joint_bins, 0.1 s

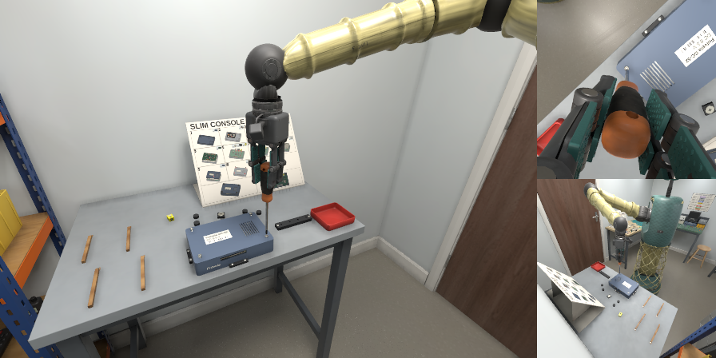R joints 126 55 49 115 104 74 -45, 664 -297 222, 0 -1 -100, 100 10 0, 31. Torso joints 665. Base. Camera 329 110 472, 57 -70 -44, -77 -63 1

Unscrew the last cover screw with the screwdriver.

131 127 125 128 129 126 167 49 128 128 128 128
